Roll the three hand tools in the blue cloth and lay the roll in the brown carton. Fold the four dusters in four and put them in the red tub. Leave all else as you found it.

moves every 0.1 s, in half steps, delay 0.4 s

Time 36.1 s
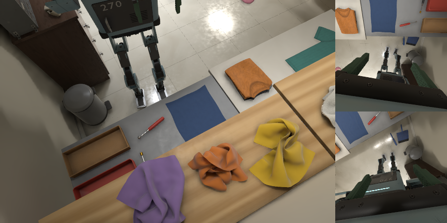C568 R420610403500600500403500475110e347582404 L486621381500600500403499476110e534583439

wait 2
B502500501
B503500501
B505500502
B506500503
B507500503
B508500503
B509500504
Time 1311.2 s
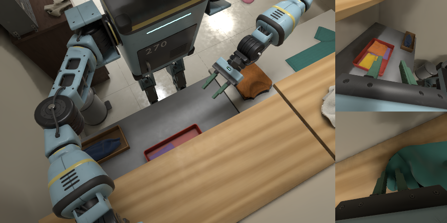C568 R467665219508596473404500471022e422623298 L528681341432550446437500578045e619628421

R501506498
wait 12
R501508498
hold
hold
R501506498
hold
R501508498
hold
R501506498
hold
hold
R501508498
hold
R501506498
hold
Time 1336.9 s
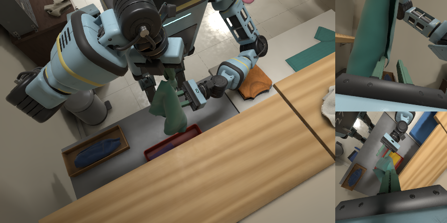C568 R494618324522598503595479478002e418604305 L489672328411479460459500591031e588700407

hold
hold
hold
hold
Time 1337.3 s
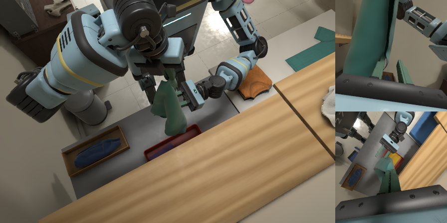C568 R494619324522598503595479478002e418604305 L488672327411479460459500591031e588699405

hold
hold
hold
hold
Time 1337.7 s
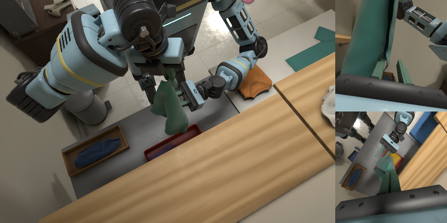C568 R494619324522598503595479478002e418604305 L488672327411479460459500591031e588699405

hold
hold
hold
L498498499500500500494
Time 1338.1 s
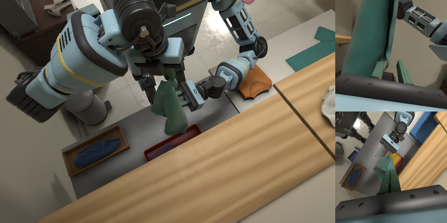C568 R494619324522598503595479478002e418604305 L488672327411479460459500591031e588699405

hold
L500498497500500500494
L498498496500500500494
hold
L497498497500500500495
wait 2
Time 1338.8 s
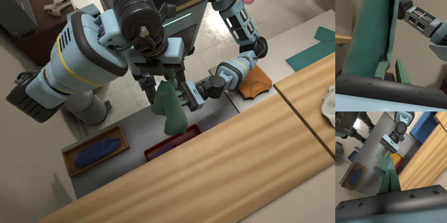C568 R494619324522598503595479478002e418604305 L487672327411479460459500591024e588699405

hold
hold
hold
hold
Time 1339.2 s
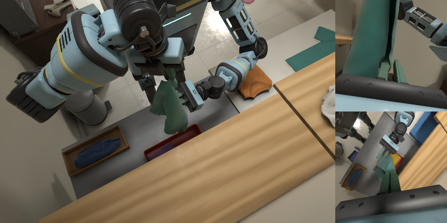C568 R494619324522598503595479478002e418604305 L487671326411479460459500591014e587699404

L500500500500500500495
hold
hold
L500500500500500500497
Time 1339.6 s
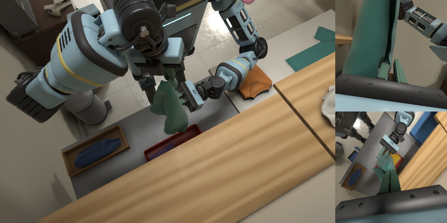C568 R494619324522598503595479478002e418604305 L487671326411479460459500591014e587699404

hold
L500500500500500500497
hold
hold
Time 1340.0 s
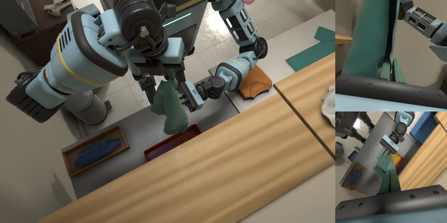C568 R494619324522598503595479478002e418604305 L487671326411479460459500591008e587699404

L500500500500500500504
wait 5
R491512495504508498500 L514502509503504490500
R479522490508516499500 L528504516508508481500
R475528489511520499500 L531506519509510476500
R476530491511520499500 L530508517508510478500
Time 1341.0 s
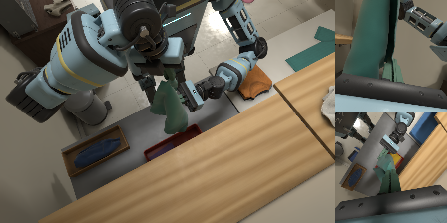C568 R494619324522598503595479478002e418604305 L487671326411479460459500591002e587699404

R477530494511520499500 L530506517508510478500e548428496
R478530495513520500500 L530504517509508476500e545424496
R483530496511520499500 L530504517508508475500e538430498
R484534494511518499500 L528506516509510476500e530438499
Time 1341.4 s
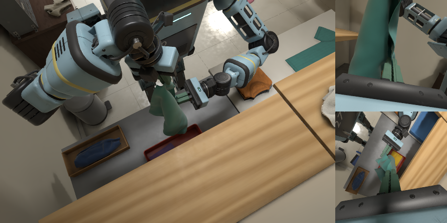C568 R491623322523597506592480467002e412607304 L492672329407491464463501593002e597688403

R485536496513516497500 L528506516509506476500
R486536498514516496500 L528504516508504475500
R486538498512516495500e461526506 L530504514506502474500
R486540498512514495500e460526508 L530504514506500474500
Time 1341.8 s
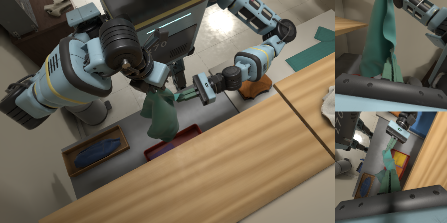C568 R486629321525596511586483452002e405613304 L498673333405510470469501595002e606673403

R487542500514514493500 L530504514508500475500
R488544498514514493500 L530506514508500475500
R490540499512512495500 L528502513506502477500
R492542501512512495500 L525504513508502475500e505448504
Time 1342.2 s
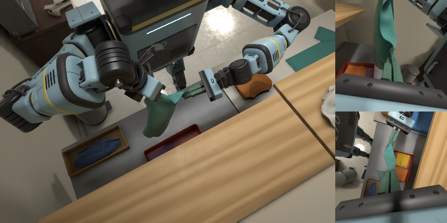C568 R483638320529594517579486440002e397619304 L505674336408529474472500596002e612659404

R493542502512514495500 L525504513508500475500e503446500
R493540502514514493500 L522504511506500474500
R497538503514512493500 L519506511508498475500
R499532504511510493500 L516502509508498475500
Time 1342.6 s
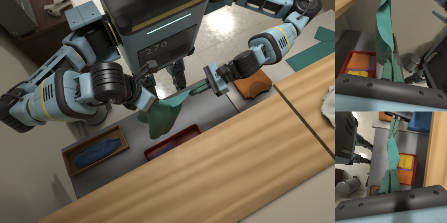C568 R481647320536591523571489431002e389626306 L511675339415547476472500596002e615648405

R500534506508510494500 L518506507509496476500
R499534504508510494500 L518506507509494476500
R499532504508508494500 L516502509509492476500
R500532506506508492500 L516504509509492476500
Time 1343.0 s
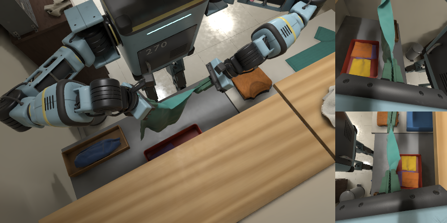C568 R479656321543586528564493423002e382632309 L516676342426564478472500596002e615637405

R502532504506508492500 L516504509509494476500e486458488
R502532504509508492500 L515502507509494476500e483458486
R502530504509508492500 L513502506509492476500e482462485
R500530506508508494500 L513504506509492476500e481466482
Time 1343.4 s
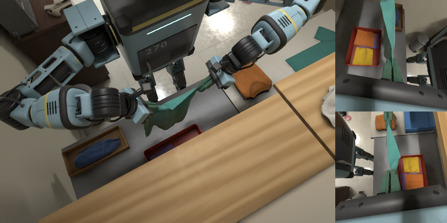C568 R479663322549582530558495419002e378637312 L520677344440577480467499594002e613629403

R500530506508508494500 L513504506509494476500e480464480
R502528504508508494500 L510504506509494476500
R502524504506508492500 L509500505509492476500
R502524504506506492500 L509500505508492478500
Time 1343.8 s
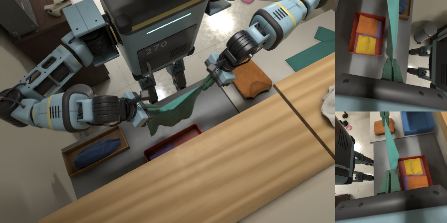C568 R480670323555577532552497415002e374640315 L523678346455588483462499592002e610620400

R500516503504504495500
L502500501501500496500
hold
hold
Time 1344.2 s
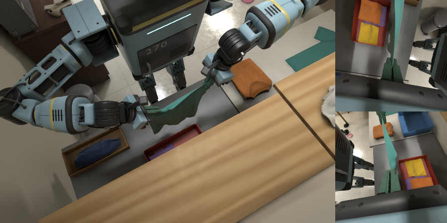C568 R480676324561572533547500412002e370643317 L526678347473595487456499590002e604613395

hold
hold
hold
hold
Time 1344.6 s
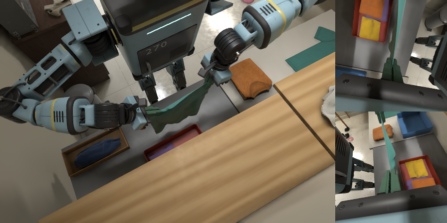C568 R480679324563570533546500411002e369643319 L526678347479597489455500589002e602611394

hold
hold
R500500500
hold
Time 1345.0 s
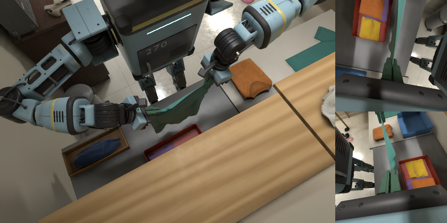C568 R480679324563570533546500411002e369643318 L526678347478597489455500589002e602611394

hold
hold
hold
hold
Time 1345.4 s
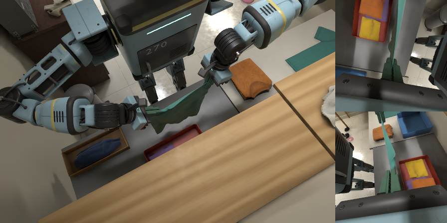C568 R480679324563570533546500411002e369643318 L526678347478597489455500589002e602611394

hold
hold
hold
hold
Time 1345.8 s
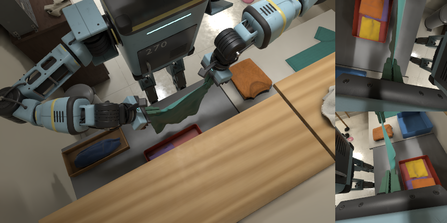C568 R480679324563570533546500411002e369643318 L526678347478597489455500589002e602611394

hold
hold
hold
hold
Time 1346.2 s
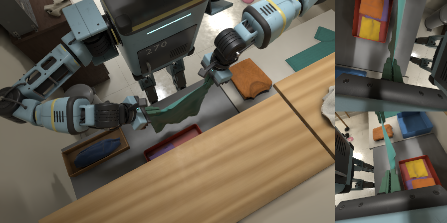C568 R480679324563570533546500411002e369643318 L526678347478597489455500589002e602611394

hold
hold
hold
R500508497 L501508498
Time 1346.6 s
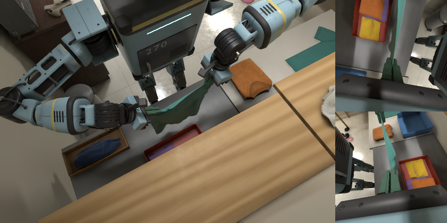C568 R480679324563570533546500411002e369643318 L526678347478597489455500589002e602611394

R498516496497500497500 L504518498497500497500
R500520494496500499500 L504520498
R498518496496500499500 L504518498496500499500
R498518496496500499500 L504518498494500498500
